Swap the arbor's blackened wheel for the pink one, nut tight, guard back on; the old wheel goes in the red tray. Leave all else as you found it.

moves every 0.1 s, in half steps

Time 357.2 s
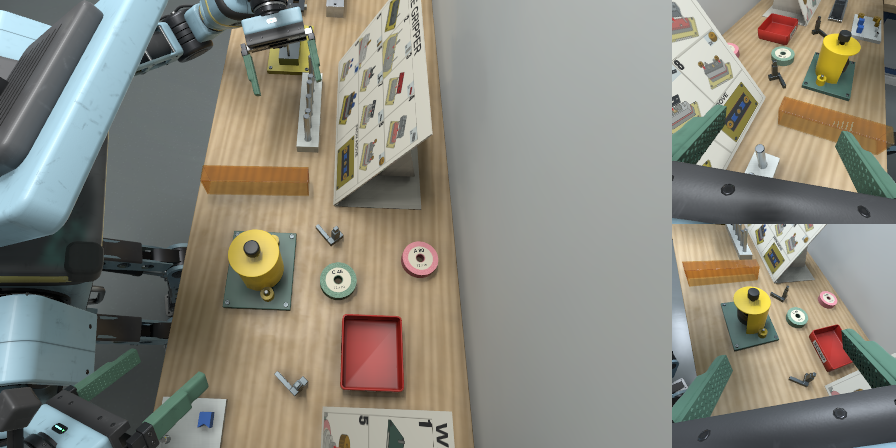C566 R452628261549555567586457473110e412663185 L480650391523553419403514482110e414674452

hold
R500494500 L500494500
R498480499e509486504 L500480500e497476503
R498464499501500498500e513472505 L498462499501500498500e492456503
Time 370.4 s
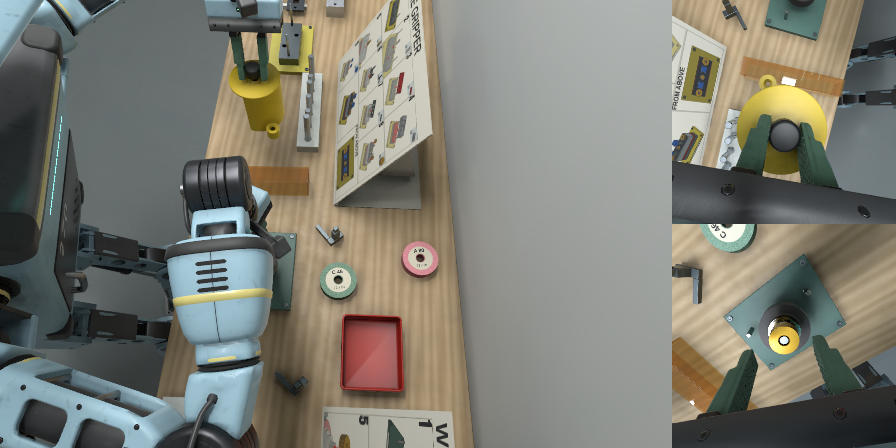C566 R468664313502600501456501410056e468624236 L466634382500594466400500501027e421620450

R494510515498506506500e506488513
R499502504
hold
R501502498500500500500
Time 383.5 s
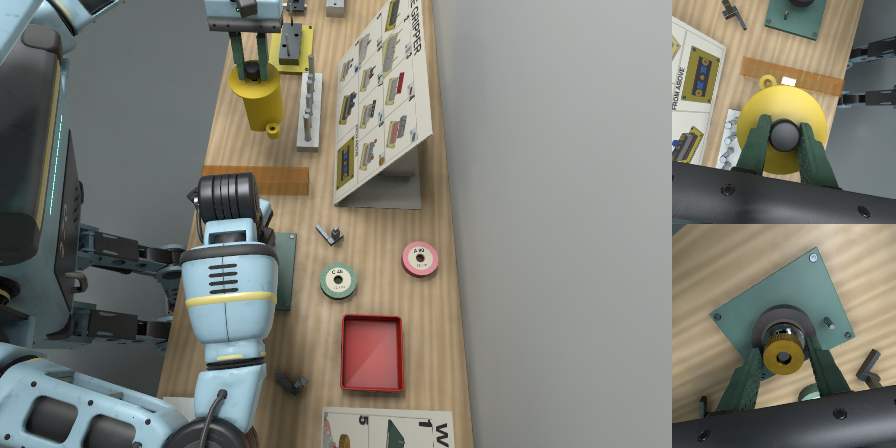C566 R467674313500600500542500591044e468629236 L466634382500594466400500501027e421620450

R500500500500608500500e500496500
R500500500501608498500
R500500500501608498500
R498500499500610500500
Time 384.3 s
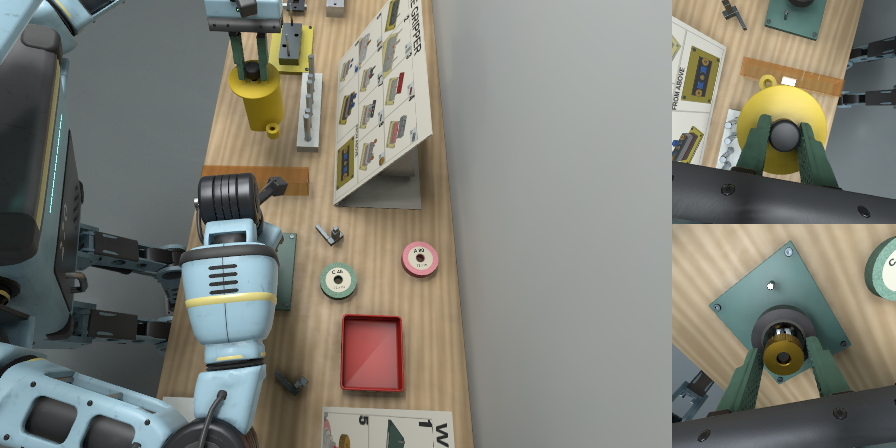C566 R467675313500600500586500450044e468629236 L466634382500594466400500501027e421620450

R500500500498608499500
R500500500501608498500
R500500500501608498500
R500500500500608500500e500496500
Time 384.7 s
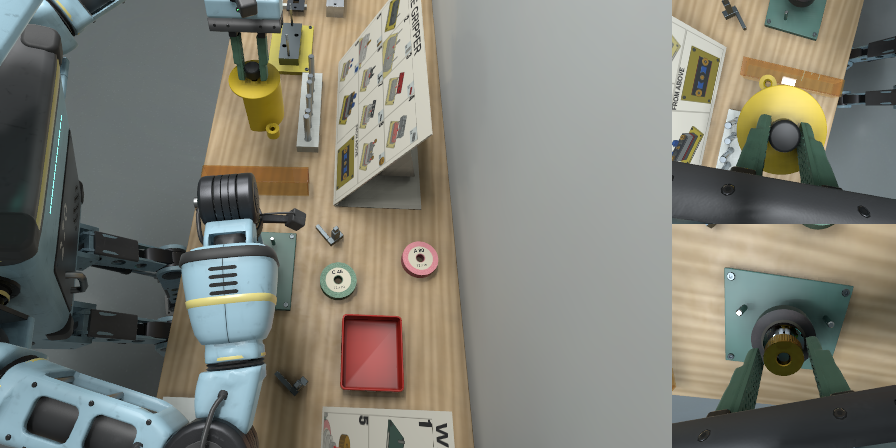C566 R467675313500600500522500402044e468630236 L466634382500594466400500501027e421620450

R500500500500608500500
R500498500500608500500
R500500500500608500500
R500500500498608499500
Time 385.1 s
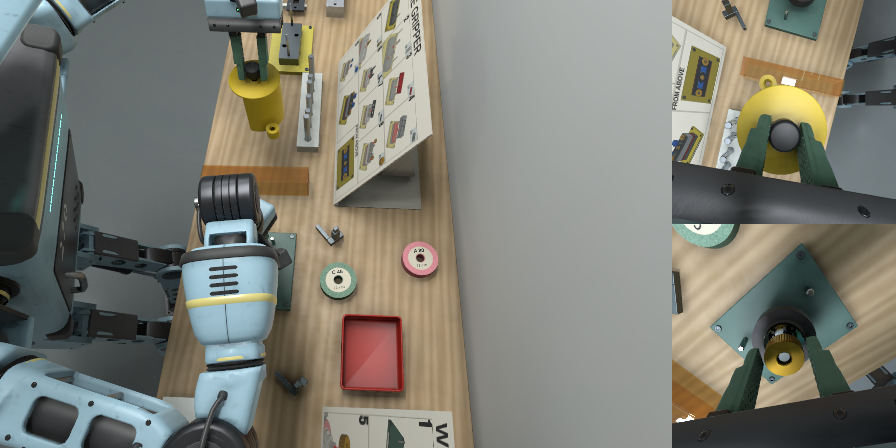C566 R467674313500600500443500418044e468630236 L466634382500594466400500501027e421620450

R500500500498608499500
R500500500501604498500e500496500
R498500499501566498500
R498500499500524500500
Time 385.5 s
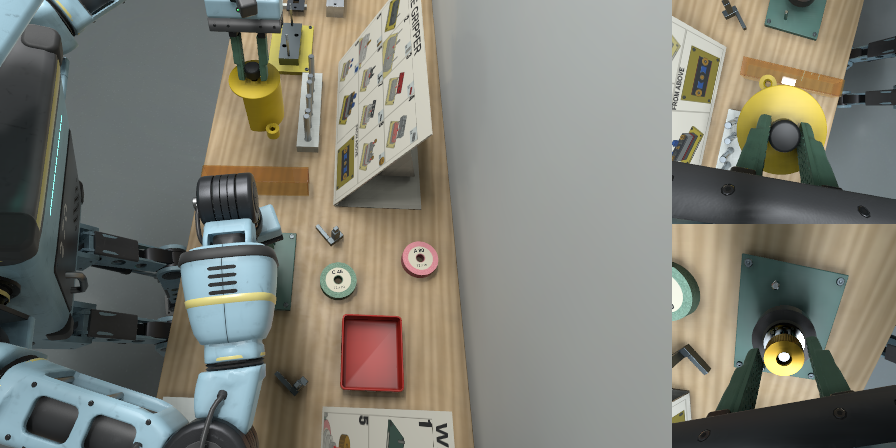C566 R467674313501600500406501465044e468630236 L466634382500594466400500501027e421620450

R500500500
hold
R500500500500494500460
R500500500500458500460
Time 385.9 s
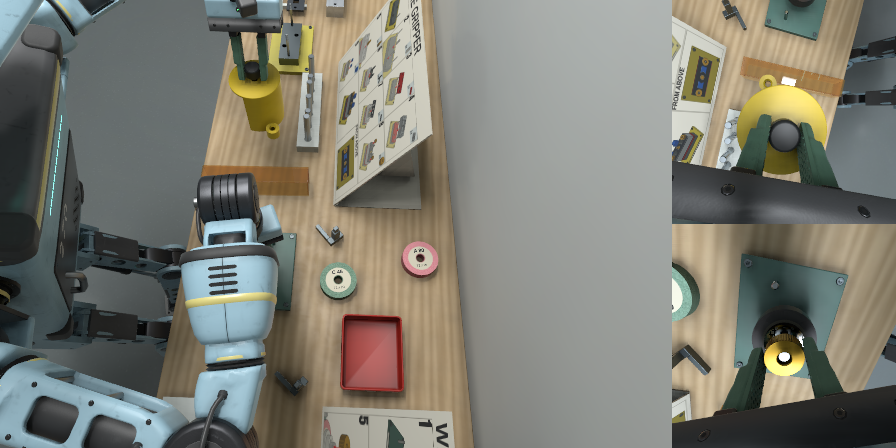C566 R467675313500600500408500460035e468630236 L466634382500594466400500501027e421620450

R500500500500416500463
R500500500500396500500
R500500500499392502500
R500500500499390502500e500494500
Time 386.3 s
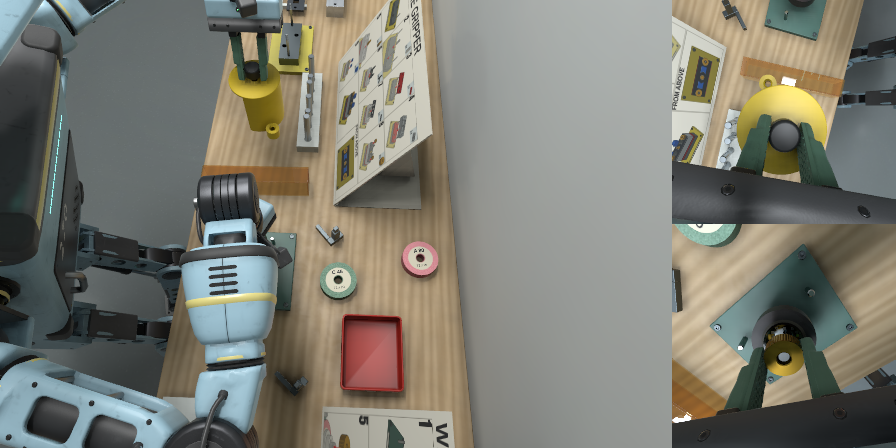C566 R467674313500600500463500407034e468630237 L466634382500594466400500501027e421620450

R500500500500392500500
R500500500500392500500
R500500500499392502500
R500500500499390502500
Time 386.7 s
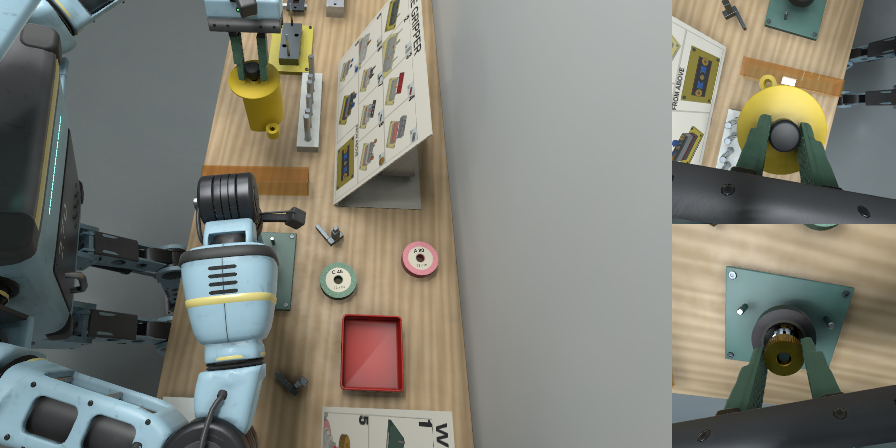C566 R467674313500600500543500410034e468630236 L466634382500594466400500501027e421619450

R500500500500392500500
R500500500500392500500e501492498
R500500500499390502500
R500500500499392502500
